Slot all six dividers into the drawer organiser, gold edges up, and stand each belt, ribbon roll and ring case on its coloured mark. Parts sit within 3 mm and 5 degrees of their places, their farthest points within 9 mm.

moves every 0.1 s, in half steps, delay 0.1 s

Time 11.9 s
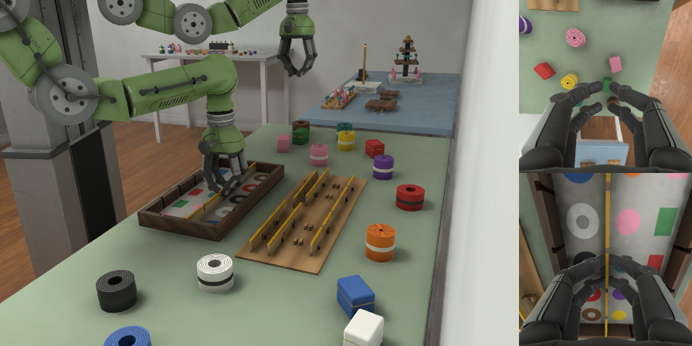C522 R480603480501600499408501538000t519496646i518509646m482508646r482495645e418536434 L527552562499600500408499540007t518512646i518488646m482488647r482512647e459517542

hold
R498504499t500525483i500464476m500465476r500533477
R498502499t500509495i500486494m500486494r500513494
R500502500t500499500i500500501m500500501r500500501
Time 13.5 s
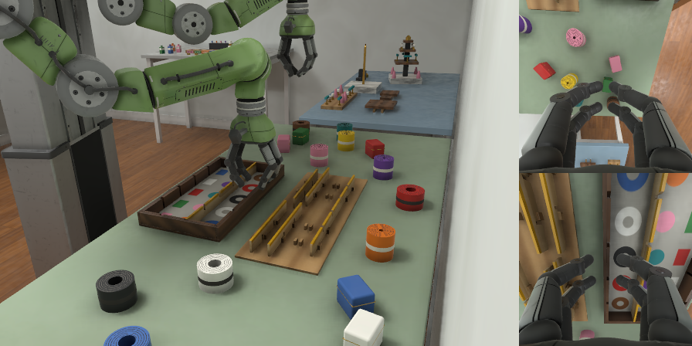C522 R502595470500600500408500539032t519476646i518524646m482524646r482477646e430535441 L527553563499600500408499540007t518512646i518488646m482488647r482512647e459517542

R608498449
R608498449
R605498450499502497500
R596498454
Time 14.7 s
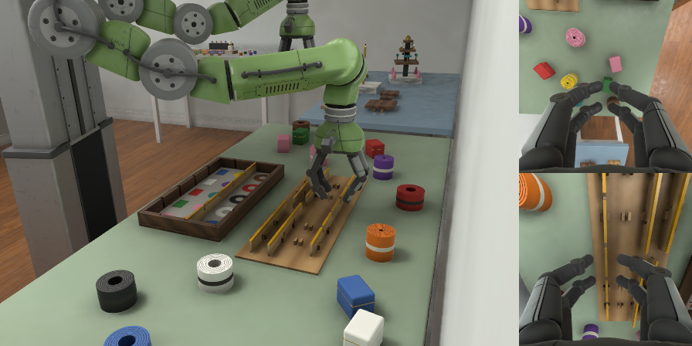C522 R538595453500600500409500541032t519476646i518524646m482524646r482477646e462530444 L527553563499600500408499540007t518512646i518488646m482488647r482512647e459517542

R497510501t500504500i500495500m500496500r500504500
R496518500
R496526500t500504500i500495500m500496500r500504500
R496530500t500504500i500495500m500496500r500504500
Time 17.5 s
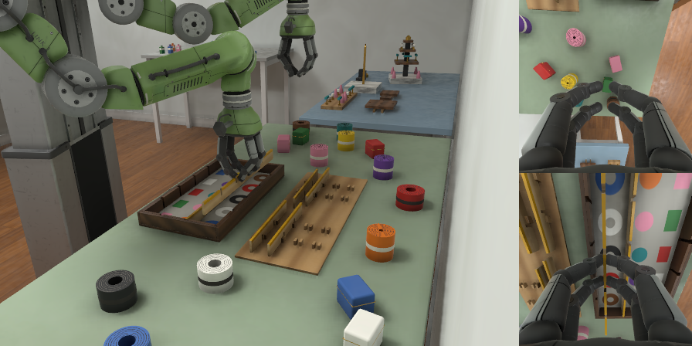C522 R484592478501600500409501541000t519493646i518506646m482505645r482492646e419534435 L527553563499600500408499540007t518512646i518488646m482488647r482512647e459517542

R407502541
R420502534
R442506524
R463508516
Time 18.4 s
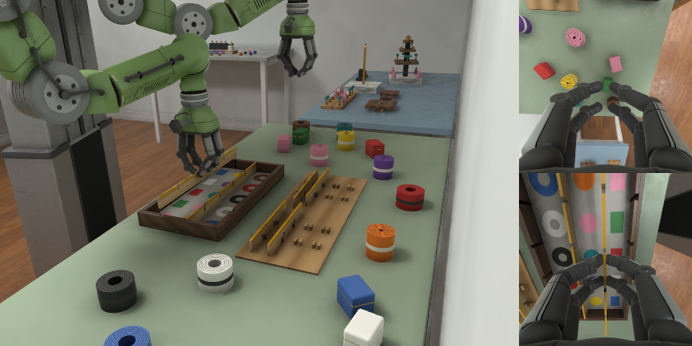C522 R466593486501600500409501541000t519493646i518506646m482505645r482492646e416535427 L527553563499600500408499540007t518512646i518488646m482488647r482512647e459517542

R498508499503498499500
R500516500
R499526502503498499500
R498532499
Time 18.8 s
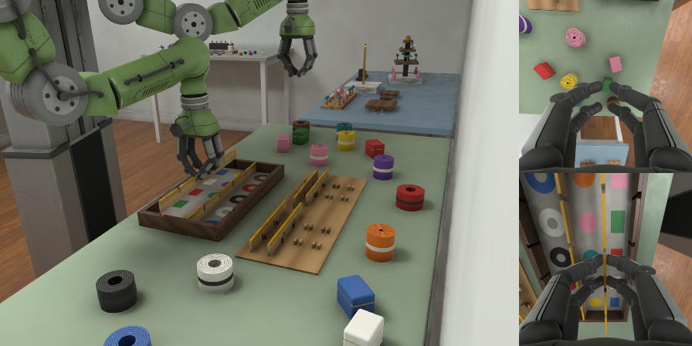C522 R466596486501600501408501540000t519493646i518506646m482505645r482492645e415536427 L527552562499600500408499540007t518512646i518488646m482488647r482512647e459517542

R498534499
R498534499
R499530502
R500522500t499532478r500542468
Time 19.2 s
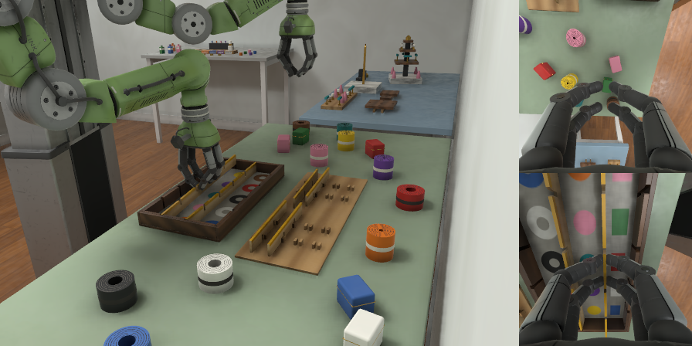C522 R466602486502600502408501540000t519493646i518506646m482505645r482493645e415537426 L527552562499600500408499540007t518512646i518488646m482488647r482512647e459517542

R498514499
R498510499
hold
hold
R498504499t500517491i500474485m500477487r500524487 L499506490
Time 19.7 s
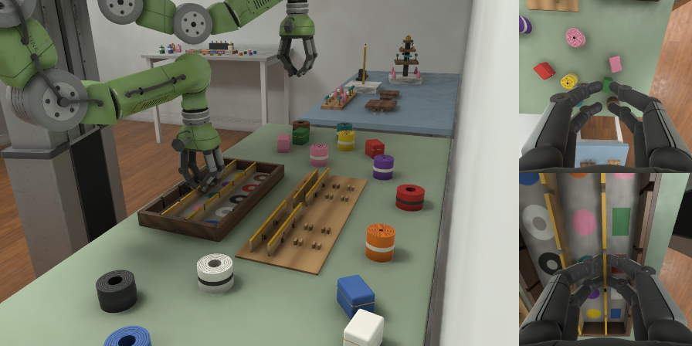C522 R466603486501600501408501540000t518493645i518506646m482505645r482493645e415537427 L527552562499600500408499540007t518512646i518488646m482488647r482512647e459517542

R498502499t501500500i500499500m500499500r500501500 L500516479
R498502499t500499500i500501500m500501500r500499500 L500532461
R498502499t500499500i500501500m500501500r500499500 L502544441
Rt499499499i500501499m500501499r500499499 L501552419
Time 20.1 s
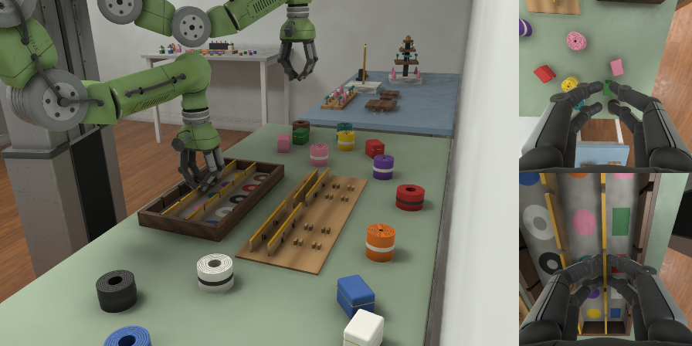C522 R466603486501600501408501540001t519491646i518508646m482508646r482490646e415537426 L527557557499600500408499540007t518512646i518488646m482488647r482512647e457522541

R498496499t500498499i500502499m500502499r500498499 L501552406
R498478499 L501554399
R501460498 L502554397
R508460491t500499501i500503501m500502501r500499501 L502554397
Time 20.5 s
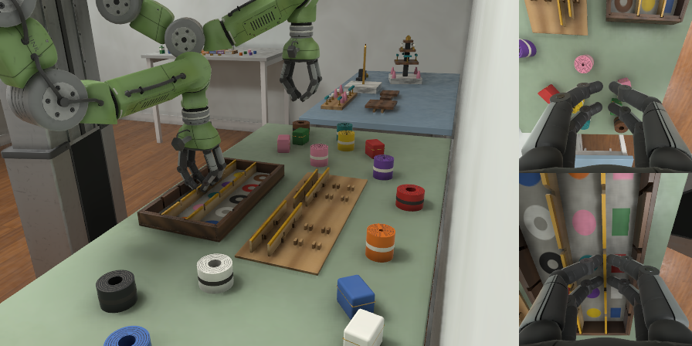C522 R466600486501600502408501540005t519489645i518510645m482509645r482489645e415536426 L528568538499600501408499540007t518512646i518488646m482488647r482512647e455528537

R519472479t500499501m500503501r500499501 L502554397
R535486460t500498501i500503501r500499501 L502554397
R550496446m500503501 L503554395498500496500
R563500432 L502554397
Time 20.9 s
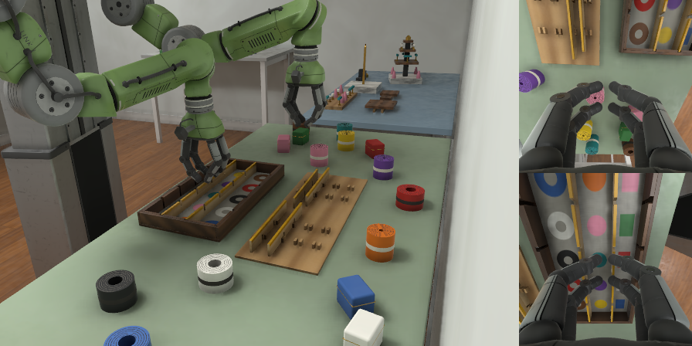C522 R471595480501600502408500540009t519488646i518512646m482512646r482487646e413535428 L529580517499600501408499540007t518512646i518488646m482488647r482512647e456531534

R572500424497500501500r500499500 L502554402
R575500419 L500554412
R577500420497502498500 L501550427
R577500420497502498500 L501538450
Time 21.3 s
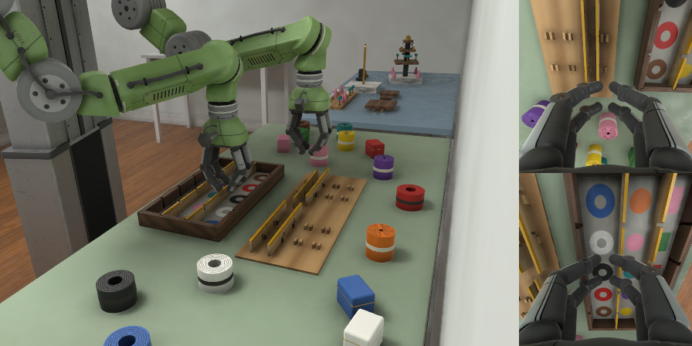C522 R486595464500600502408499540011t519487646i518513646m482513646r482487646e415535436 L529591498500600501408500540007t518512646i518488646m482488647r482512647e460534529

R574498420 L501524470
R567498428 L499510486
R556498440
R539498458 L497498501
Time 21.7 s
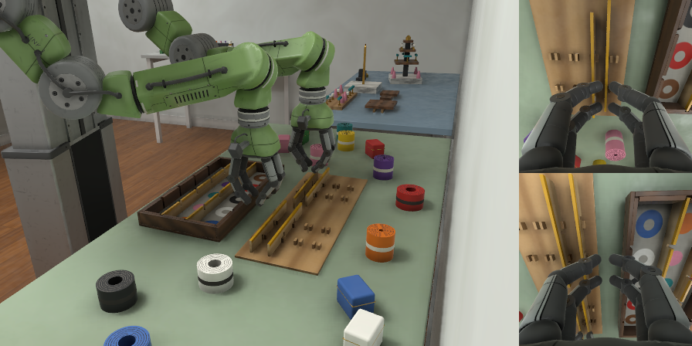C522 R501595449500600501409500540011t519487646i518513646m482513646r482486646e425535440 L530595492500600500408500540007t518512646i518488646m482488647r482512647e461535528

R524498475
R510498490
hold
hold
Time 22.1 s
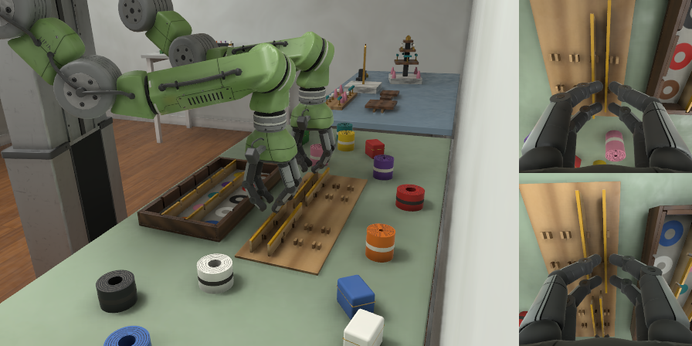C522 R505595444501600500409500540011t519487646i518513646m482513646r482486646e428535440 L530595492500600500408500540007t518512646i518488646m482488647r482512647e461535528

R497500501
hold
hold
R499500502 L499500502
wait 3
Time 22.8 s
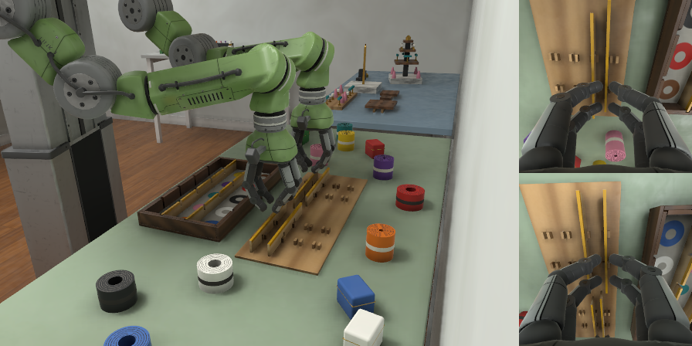C522 R505596444501600500409501540011t519487646i518513646m482513646r482486646e428536440 L530595492500600500408500540007t518512646i518488646m482488647r482512647e461535528

L497506501
L496512502502502501500
L496518502
L500518500
L500514500
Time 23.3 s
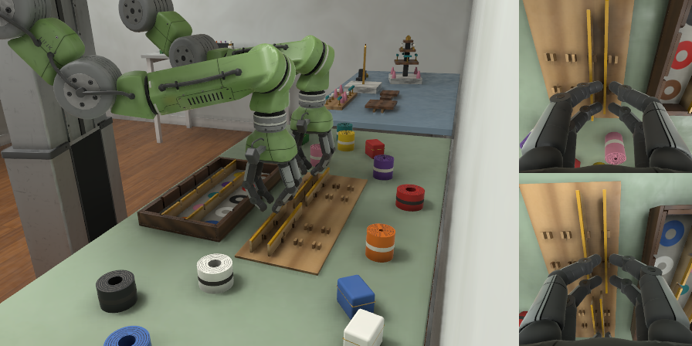C522 R505595444501600500409501540011t519487646i518513646m482513646r482486646e428536440 L530598492500600501408500540007t518512646i518488646m482488647r482512647e462536528

L497508501
L495508501
L491510504
L491508504
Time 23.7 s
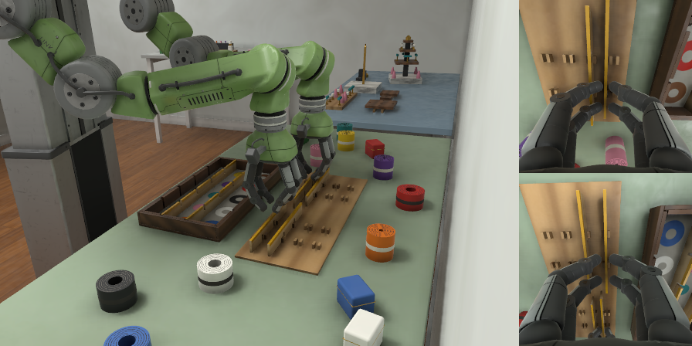C522 R505596444501600500409501540011t519487646i518513646m482513646r482486646e428536440 L529601492500600501408500540007t518512646i518488646m482488647r482512647e461536528

L494506503
hold
hold
hold
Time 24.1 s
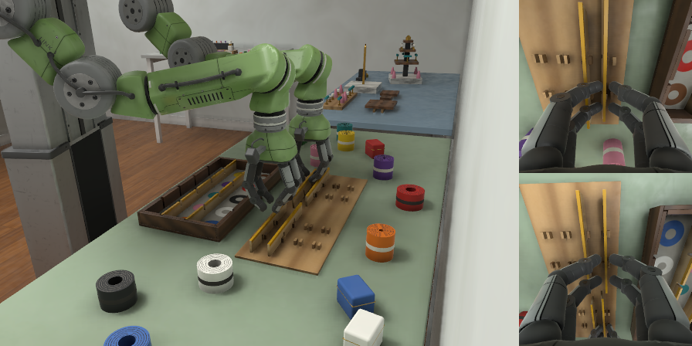C522 R505595444501600500409501540011t519487646i518513646m482513646r482486646e428536440 L528602493500600501409500540007t518512646i518488646m482488647r482512647e460537528

Lt500495500i500504500m500505500r500495500
L497502501
Lt500495500i500504500m500505500r500495500
Lt500500499i500499500m500501500r500495500
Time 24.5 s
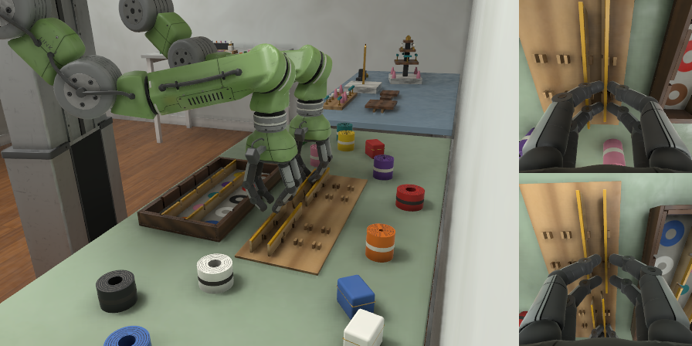C522 R505595444501600500409501540011t519487646i518513646m482513646r482486646e428536440 L529602493500600501408500540002t518508647i518490647m482491647r482509647e460537528

Lt500488494i500518492m500519491r500482491
L499498502t500476485i500534478m500535477r500466477
L499484502t500468477i500544464m500546462r500457463
L496468502500498500500t500469478i500543465m500545463r500458465
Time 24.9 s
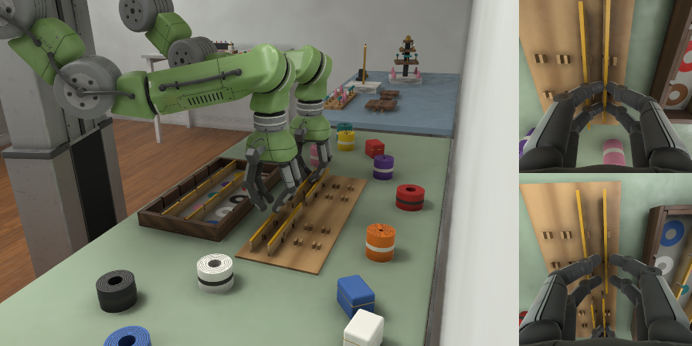C522 R506596444501600500409501540011t519487646i518513646m482513646r482486646e428536440 L529601493500600501409500540000t518506645i518492645m482492646r482506646e460536528

L487452502500492500500t500470479i500542466m500544464r500459466
L478446506500484500500t500471480
L466462510500472500500
L458484513499464502500
